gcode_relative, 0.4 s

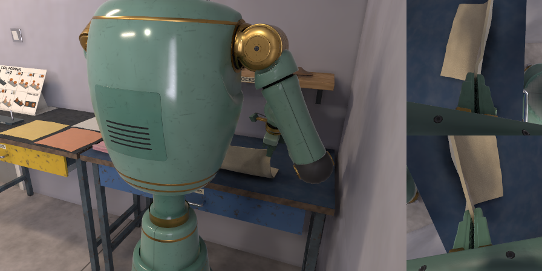R 371 -216 914, 37 14 -92, 93 0 37, 3. L 369 19 911, 32 -53 -79, -93 0 -38, 3. Base. Camera -692 -433 1390, 84 39 -36, 43 -90 2

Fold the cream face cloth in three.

T1 G91 G1 X-33.6 Y0.8 Z-31.9 A0.0 B0.0 C0.0 S3.9
T2 G91 G1 X-31.5 Y-1.1 Z-30.4 A0.0 B0.0 C-0.5 S3.9
